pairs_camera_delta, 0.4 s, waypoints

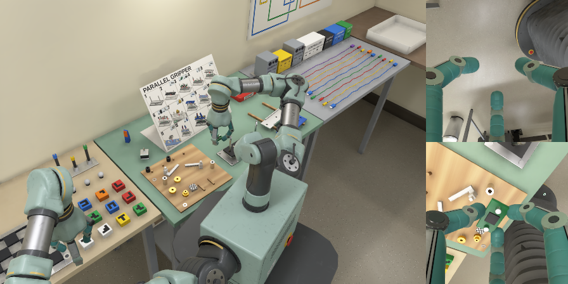R 20 -14 1440, -3 74 68, 66 53 -54, 29, tips 0 -24 147, 18 11 145, -19 11 145. L -345 267 927, -3 74 67, 55 -55 63, 50, tips 0 33 147, 29 -16 147, -29 -17 146. Base. Camera 1130, 3 -74 -67

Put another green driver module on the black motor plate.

R: position x=+56 y=-46 z=+67 rotation rx=-1.2 ry=+37.2 rz=+33.8 grip=-15 thumb thumb_x=+0 thumb_y=+9 thumb_z=-3 index index_x=-2 index_y=-6 index_z=-1 middle middle_x=+2 middle_y=-6 middle_z=-1 | L: position x=+0 y=-1 z=+1 rotation rx=-0.1 ry=+0.0 rz=+0.0 grip=+1 thumb thumb_x=+0 thumb_y=+0 thumb_z=+0 index index_x=+0 index_y=+0 index_z=+0 middle middle_x=+0 middle_y=+0 middle_z=+0 | base forward=+0 left=+0 turn_left=+0.0
